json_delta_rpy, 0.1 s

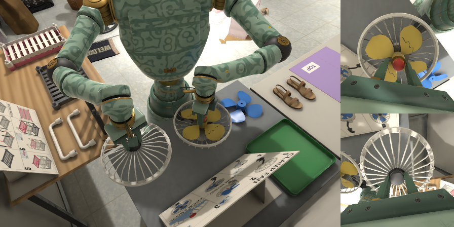R 563 -168 248, 0 0 -100, 50 -87 0, 36. L 443 90 161, -1 1 -100, -84 54 1, 45. Base. Camera 948 -54 875, -61 3 -79, 13 99 -7

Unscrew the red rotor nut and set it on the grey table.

{"right": {"grip": 0.24}, "left": {"position": {"x": 0.0, "y": 0.0, "z": 0.4}, "rotation": {"roll": -0.2, "pitch": -0.1, "yaw": -11.2}}}
